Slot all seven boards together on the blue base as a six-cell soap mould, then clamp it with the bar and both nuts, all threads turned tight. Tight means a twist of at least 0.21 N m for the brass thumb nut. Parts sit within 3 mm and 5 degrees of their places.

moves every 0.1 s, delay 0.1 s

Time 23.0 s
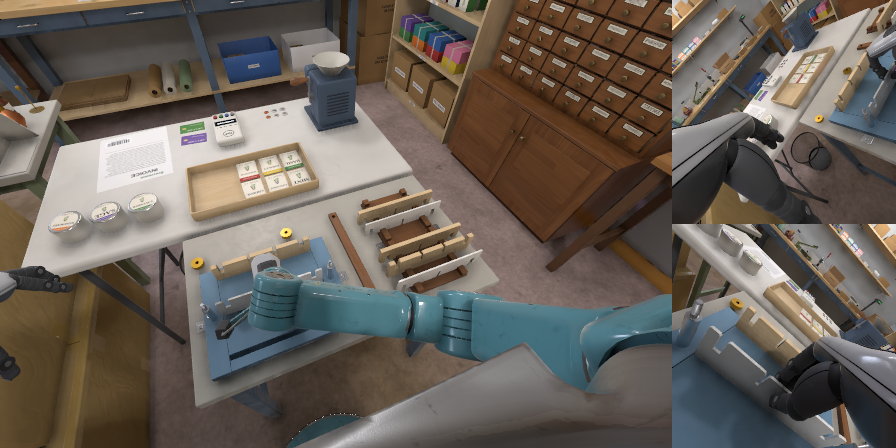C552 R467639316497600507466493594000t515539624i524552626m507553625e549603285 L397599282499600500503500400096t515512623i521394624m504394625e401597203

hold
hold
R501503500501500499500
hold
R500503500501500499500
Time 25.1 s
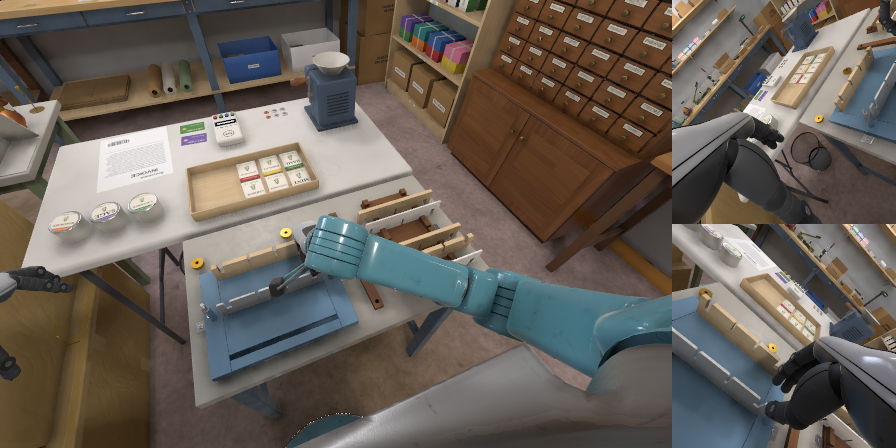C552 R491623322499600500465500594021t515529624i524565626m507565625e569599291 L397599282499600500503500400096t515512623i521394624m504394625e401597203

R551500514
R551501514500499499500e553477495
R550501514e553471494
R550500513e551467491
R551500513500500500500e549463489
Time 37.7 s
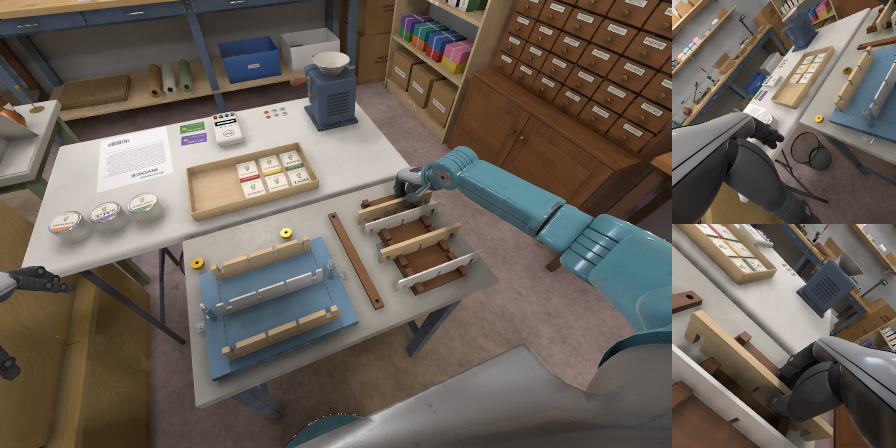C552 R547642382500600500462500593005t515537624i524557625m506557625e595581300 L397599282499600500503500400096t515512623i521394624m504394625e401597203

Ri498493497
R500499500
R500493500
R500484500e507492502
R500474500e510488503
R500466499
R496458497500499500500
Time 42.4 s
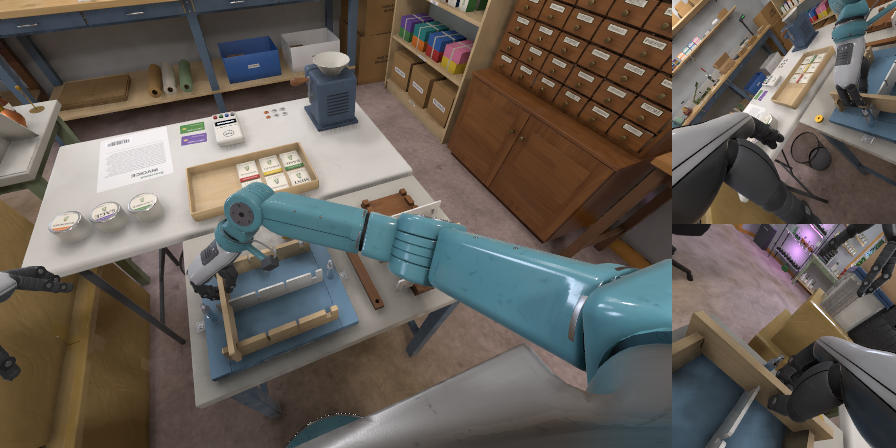C552 R443635312498600499408498461005t515537624i523557625m507557625e533583305 L397599282499600500503500400096t515512623i521394624m504394625e401597203

R500504500
R500509500
R500511500
R500510500i499494498m499492496
R500506500
hold
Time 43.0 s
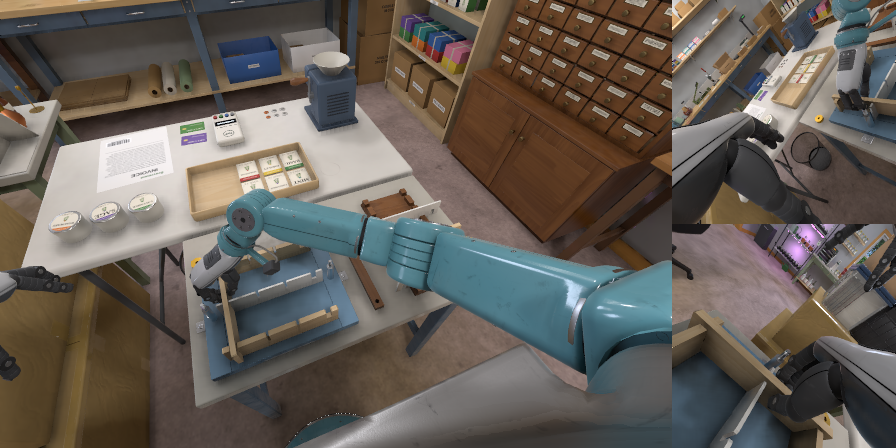C552 R443639312498600499408498461005t515537624i523557625m507557625e532584303 L397599282499600500503500400096t515512623i521394624m504394625e401597203

R500500500
hold
Rt501511496i499495498m499494497
Rt500504499i500498500m500498499
R500499500t500499500i500501500m500501500
R500498500t500499500i500501500m500501500
R500495500t500498500i500502500m500502500
R500484500t500498500i500503500m500502500
R502472501500501499500t500496500i500505500m500505500
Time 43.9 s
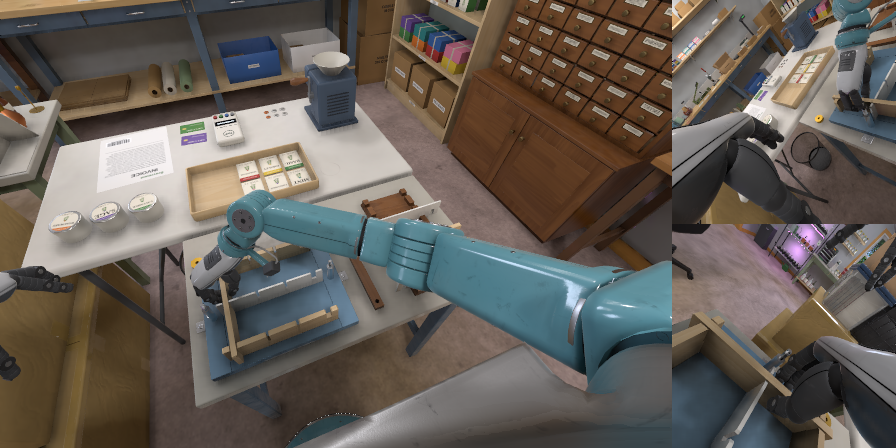C552 R443638312498600499408498461009t515534625i524559625m507558625e532584303 L397599282499600500503500400096t515512623i521394624m504394625e401597203

R510465506501505499500i500503500
R521465512501509499500i500502500
R533478518500513499500
R541492522500517499500
R544500523500519499500e547504504
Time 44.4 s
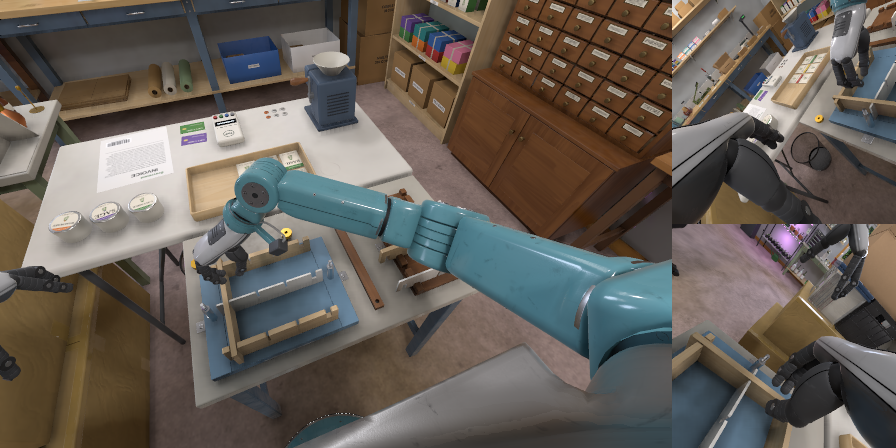C552 R449624316499600500405499470017t515531625i524563625m507563626e543582309 L397599282499600500503500400096t515512623i521394624m504394625e401597203

R544500524500519500500e546502502
R544500524499518500500
R544500524499518500500
R544501524500519500500
R544501524500519500500
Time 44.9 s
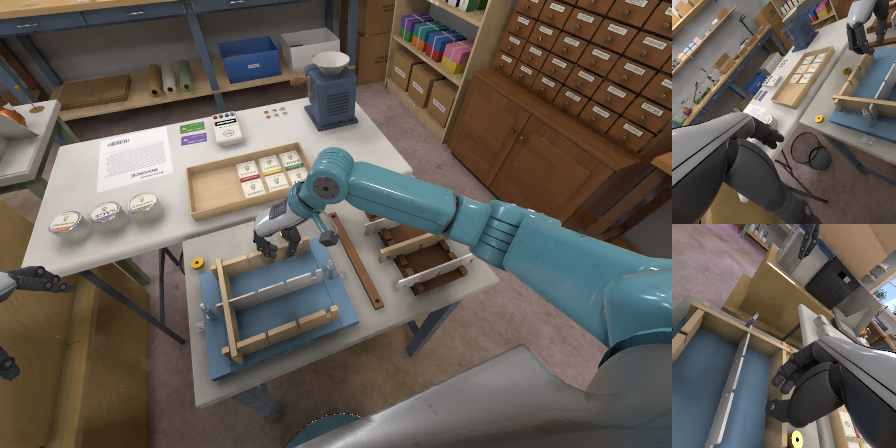C552 R475623330500600500400500507018t515530625i524563625m507563626e567583310 L397599282500600500503501400096t515512623i521394624m504394625e401597203

R544500524500519499500
R544500524500519499500
R544500524500518500500
R545501524500518500500
R545501524500519500500
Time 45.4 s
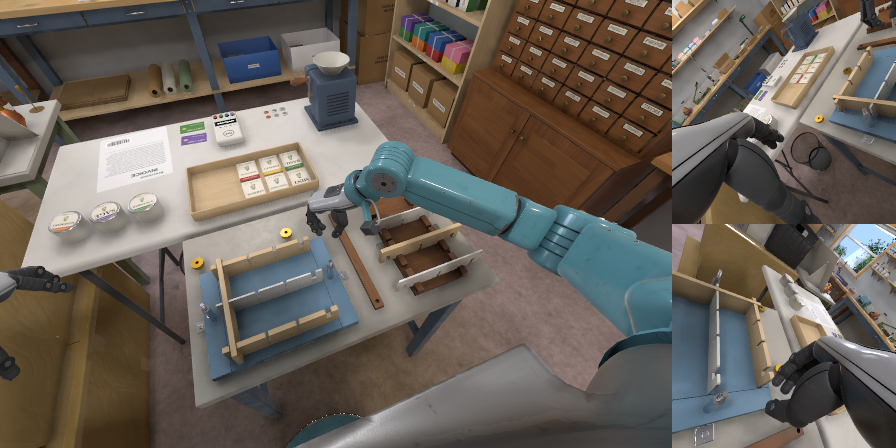C552 R499623343500600500409500541018t515530625i524563625m507563626e587581305 L397599282499600500503501400096t515512623i521394624m504394625e401597203

R544500524500519500500
R544500524500519499500
R544500524500519499500
R544500524500518500500
R544500524500518500500
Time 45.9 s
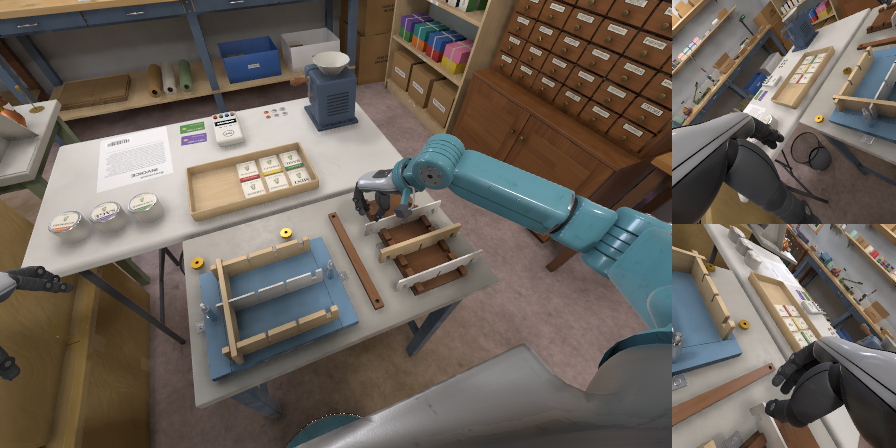C552 R523623356500600500429500570018t515530625i524563625m507563626e600576299 L397599282499600500503500400096t515512623i521394624m504394625e401597203

R544500524500519500500
R543502524500519499500
R539510521500516499500
R532519517501513500500
R519527511501508500500
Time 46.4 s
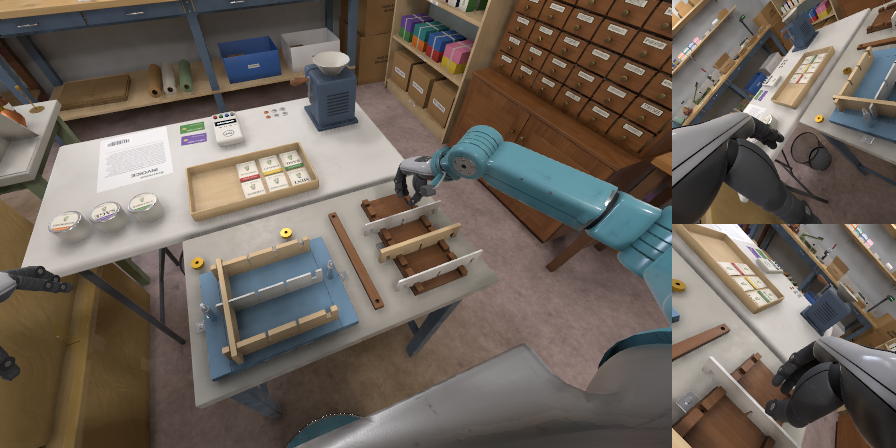C552 R545625369500600499456501590018t515530625i524563625m507563626e607572296 L397599282499600500503500400096t515512623i521394624m504394625e401597203

R507531504
R500528500500501499500e494509499
R500522500
R500517500
R500515499
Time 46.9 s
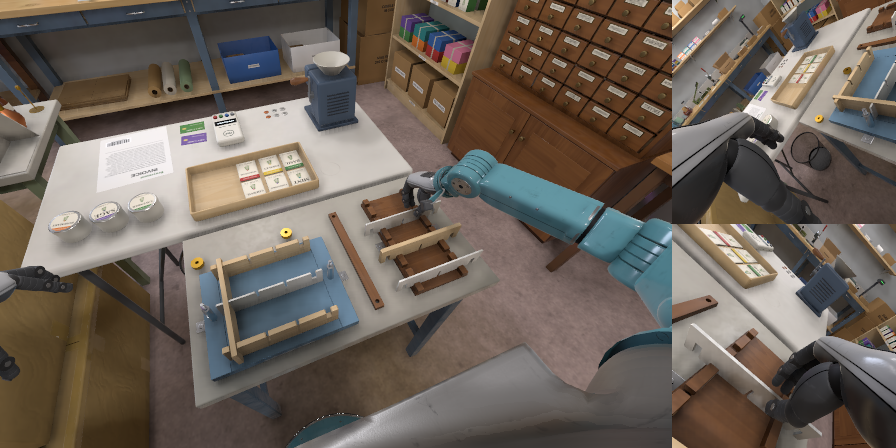C552 R551638372500600500463500593018t515530625i524563625m507563626e605576294 L397599282499600500503500400096t515512623i521394624m504394625e401597203

R499508500
R500503500
R500500500
hold
Rt500504500i500497500m500497500
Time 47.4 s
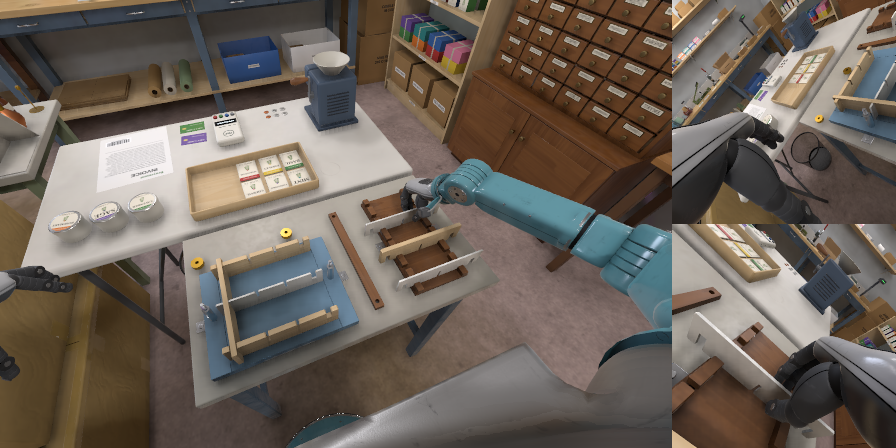C552 R550642372500600500463500593018t515530625i524563625m507563626e604578294 L397599282499600500503500400096t515512623i521394624m504394625e401597203

Rt500506500i500495500m500494500
Rt500506500i500495500
Rt500505500i500495500m500494500
Rt500505500i500495500m500494500
Rt500505500i500494500m500494500
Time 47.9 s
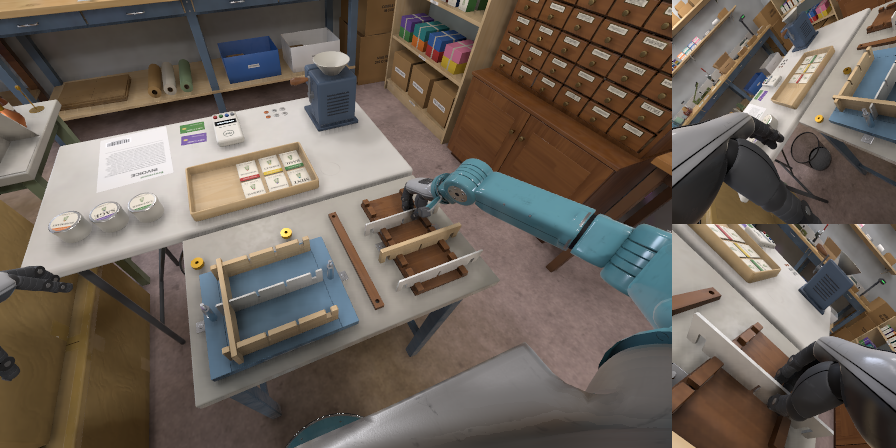C552 R550642372500600500463500593004t515537625i524557626m507556626e604578294 L397599282499600500503500400096t515512623i521394624m504394625e401597203

Rt500502500i500494500m500499500
Rt501507497i499497498m499497497
Rt501514494i498496497m499494496
Rt502519492i498494496m499492495
hold
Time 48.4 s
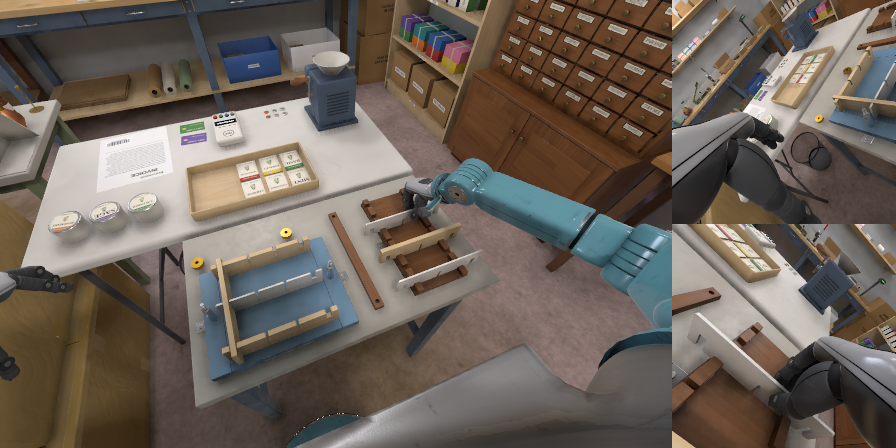C552 R550642372500600500463500593000t515540624i524554625m506554625e604578294 L397599282499600500503500400096t515512623i521394624m504394625e401597203

R500499500t502516494i498492497
R500492500
R500484500
R500474500
R499466500
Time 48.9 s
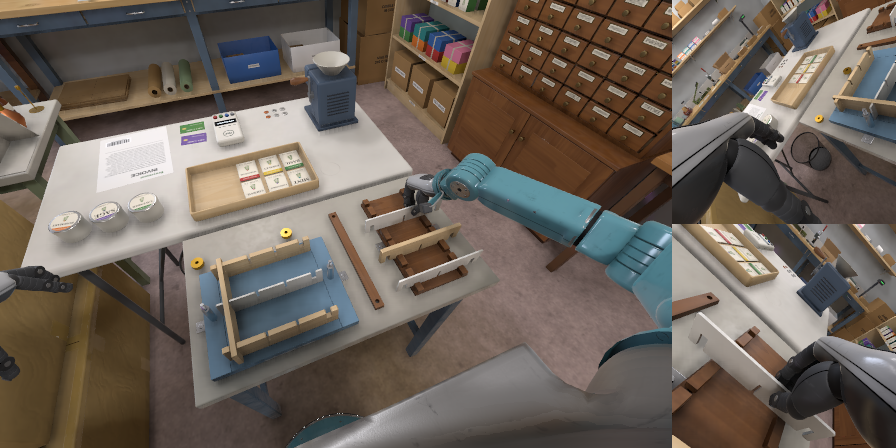C552 R550638372500600500463500593000t515540624i523554625m506554625e605577294 L397599282499600500503500400096t515512623i521394624m504394625e401597203

R495459498500498500500
R490456494500495500500
R480462488500490500500
R469473483500485501500
R463486480499482500500
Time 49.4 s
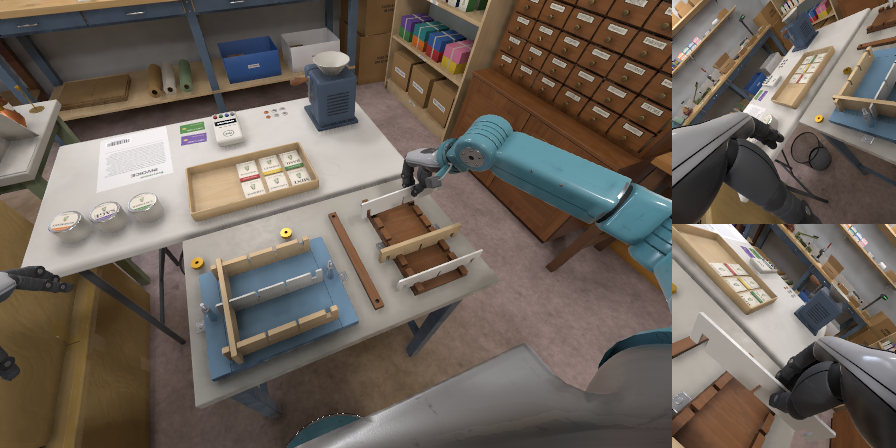C552 R544617368500600501453499588000t515540624i523554625m506554625e609569296 L397599282499600500503500400096t515512623i521394624m504394625e401597203

R462495478499481500500
R462499478500481500500
R462500478500481501500
R461500478499481501500
R461500478500482500500
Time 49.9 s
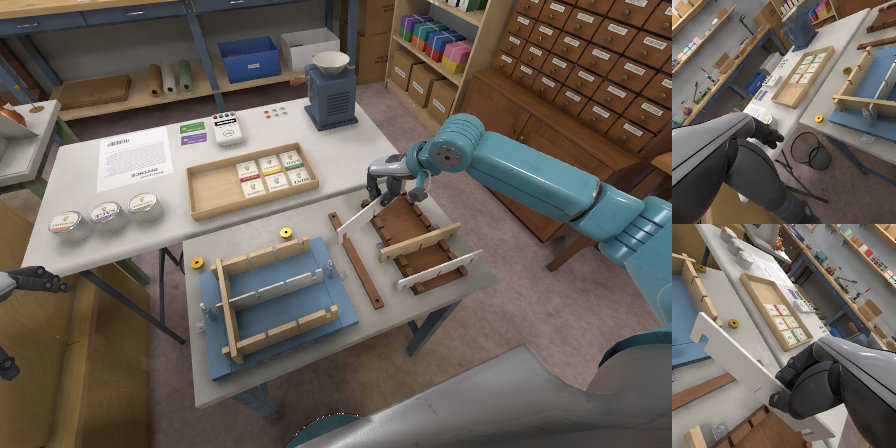C552 R524615356500600500426500567000t515540624i523554625m506554625e603572300 L397599282499600500503500400096t515512623i521394624m504394625e401597203

R461500478500482500500
R462500478500481500500
R462499479500481500500
R462500479500482500500
R461500478499482501500
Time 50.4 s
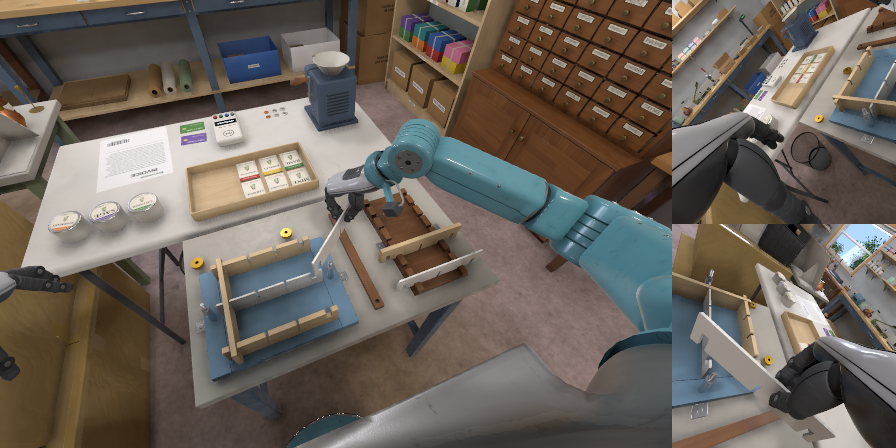C552 R503615344500600501407500537000t515540624i523554625m506554625e591577305 L397599282499600500503500400096t515512623i521394624m504394625e401597203

R461500478499481500500
R462500478500481500500
R462500478500482501500t501515494m500493497
R462500478500482501500
R461499478500481500500
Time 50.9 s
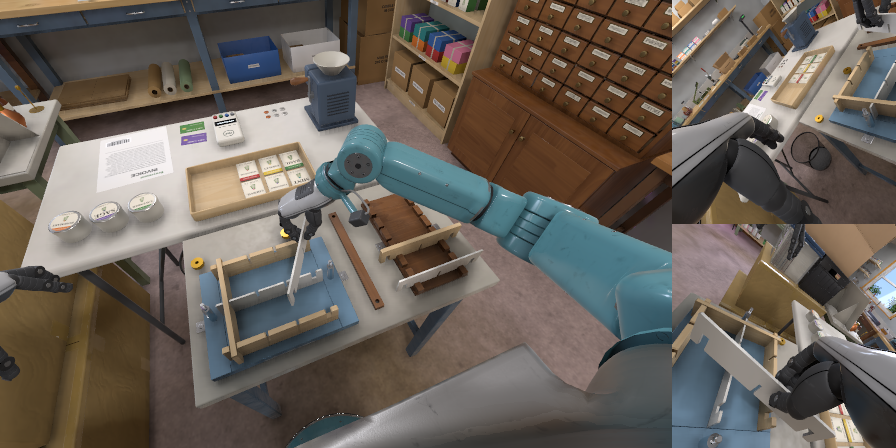C552 R482615332500600500400500504000t515540624i523554625m507554625e575580310 L397599282499600500503500400096t515512623i521394624m504394625e401597203

R461499478500481500500
R462500478500482500500
R463505479500483500500
R466510481500484500500
R477516487500489500500
